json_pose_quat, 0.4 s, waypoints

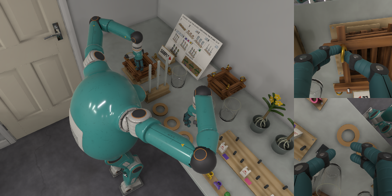R 305 -312 206, -1 -1 -100, -70 71 0, 25, tips 0 -22 146, 12 21 147, -12 20 146. L 315 261 136, 0 0 -100, 17 99 0, 10, tips 0 6 142, 12 -10 143, -12 -31 147. Base. Camera -233 -705 1178, 34 53 -78, 85 -53 1
{"right": {"position": [0.305, -0.312, 0.206], "rotation": [0.005, 0.379, -0.925, 0.003], "gripper": 0.025, "thumb": [0.000, -0.022, 0.146], "index": [0.012, 0.021, 0.147], "middle": [-0.012, 0.020, 0.146]}, "left": {"position": [0.315, 0.261, 0.136], "rotation": [0.002, -0.083, -0.997, 0.000], "gripper": 0.010, "thumb": [0.000, 0.006, 0.142], "index": [0.012, -0.010, 0.143], "middle": [-0.012, -0.031, 0.147]}, "base": [0.000, 0.000, 0.000]}

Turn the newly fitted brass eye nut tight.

{"right": {"position": [0.306, -0.313, 0.206], "rotation": [-0.001, 0.375, -0.927, 0.006], "thumb": [0.000, -0.021, 0.146], "middle": [-0.012, 0.021, 0.146]}, "left": {"position": [0.315, 0.261, 0.137], "rotation": [0.001, -0.089, -0.996, 0.001], "gripper": 0.000, "thumb": [0.000, -0.015, 0.135], "index": [0.012, 0.007, 0.137], "middle": [-0.012, -0.032, 0.147]}}
